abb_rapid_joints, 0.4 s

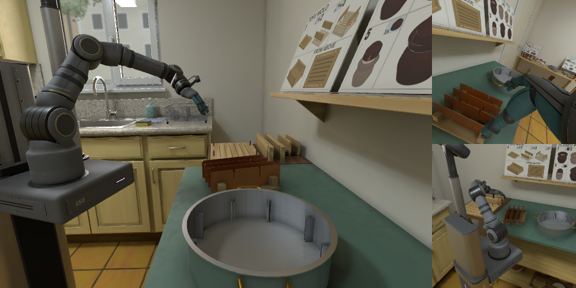R joints -96 31 -41 84 -33 77 138, 385 351 265, 47 13 -87, 48 -87 13, 81, tips 13 -10 103, 20 89 104, 5 90 105. Torso joints 539. Base. Camera 698 -460 345, -30 92 -23, 95 31 -2
MoveAbsJ [-96.1,31.1,-40.6,83.5,-33.1,76.6,138.0], vmax, fine, tool0;
g_MoveTo 80.6;
Set_thumb [12.6,-10.4,103.3];
Set_index [19.9,88.9,104.3];
Set_middle [5.4,89.6,105.3];
Set_torso [538.9];
Set_base [0.0,0.0,0.0];

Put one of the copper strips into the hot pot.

MoveAbsJ [-91.8,34.3,-40.3,83.0,-32.1,71.8,137.1], vmax, fine, tool0;
g_MoveTo 66.2;
Set_thumb [12.6,1.7,104.3];
Set_index [19.9,74.0,105.6];
Set_middle [5.4,77.4,105.3];
